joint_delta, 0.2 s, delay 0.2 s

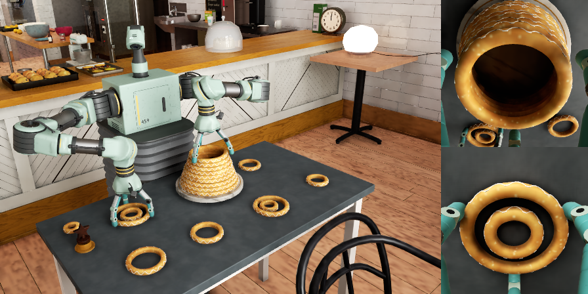R joints 98 59 -108 123 -121 93 -11, 404 -287 15, 0 0 -100, -68 -73 0, 126, tips 0 -71 148, 61 35 148, -62 35 148. L joints 94 20 -77 110 -127 127 94, 419 42 149, 0 0 -100, 68 73 0, 142, tips 0 85 145, 75 -43 144, -74 -43 145. Torso joints 270. Base. Camera 1534 -763 759, -73 56 -40, 62 78 -3

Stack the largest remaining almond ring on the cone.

R536494515508525536492485t500517502i477487502m523487502 L536501500467524511454500t500501500i500500500m500500500 B500500500
